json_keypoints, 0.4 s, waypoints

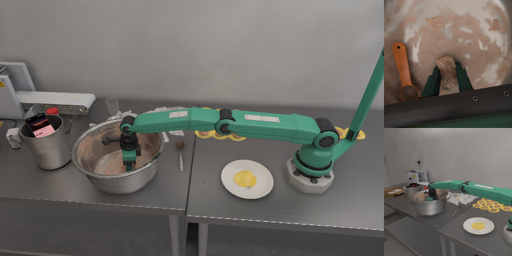R 481 523 19, 9 10 -99, 89 -45 4, 29. Camera -291 827 822, 61 -50 -61, -64 -77 -1
{"arm": {"points": [469.3, 510.4, 137.6, 459.1, 533.8, 17.9, 502.3, 511.7, 19.7]}}

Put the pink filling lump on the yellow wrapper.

{"arm": {"points": [468.8, 510.1, 146.4, 459.0, 532.5, 26.6, 500.5, 511.3, 28.3]}}
